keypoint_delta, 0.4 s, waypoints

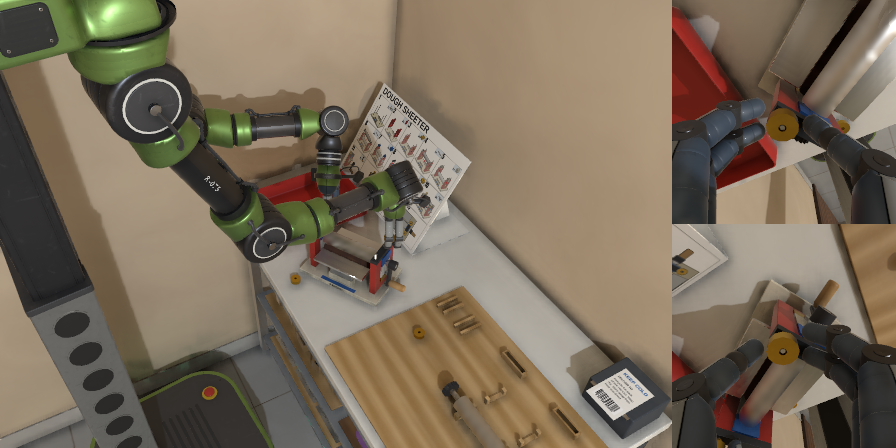R 127 1072 1086, -1 100 -2, 7 -2 -100, 32, tips 0 -26 146, 12 23 146, -12 23 146. L -22 1072 1179, 1 100 1, -10 1 -99, 31, tips 0 25 146, 12 -24 147, -12 -23 147. Base. Camera 1223, 0 69 73, 100 0 0

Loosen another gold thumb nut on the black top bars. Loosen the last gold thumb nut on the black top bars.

R499500500521498487483500521t500509499i500493499m500494499 L500499501481499516513500477t500494499i500506499m500507500 B500500500
